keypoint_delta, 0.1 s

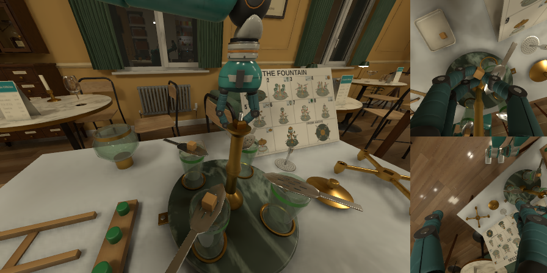R 343 -159 17, 0 100 0, -91 0 42, 126, tips 0 -75 146, 12 74 147, -12 74 147. L 74 151 318, 0 100 1, 98 0 -21, 6, tips 0 14 145, 12 -13 147, -12 -4 146. Base. Head 25 30. Camera 300, 0 50 87, 100 0 0

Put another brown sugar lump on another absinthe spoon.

R500500500 L522487477494500499506500497t500497499i500506498m500500500 B500500500
